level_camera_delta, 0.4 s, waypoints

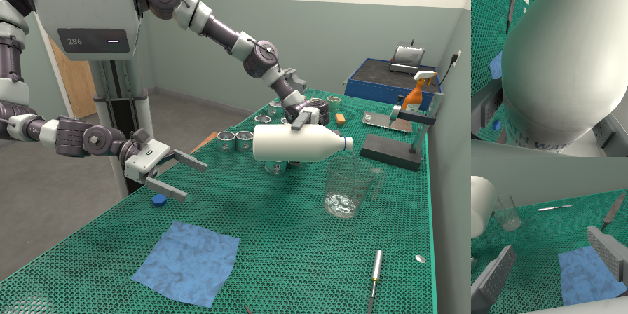R -88 370 475, 92 27 -27, -28 0 -96, 104. L 171 335 593, -49 4 -87, -12 -99 2, 95. Camera 1294, 2 54 84, 100 -3 0

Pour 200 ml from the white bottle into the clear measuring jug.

R500500500 L500504500497500488492
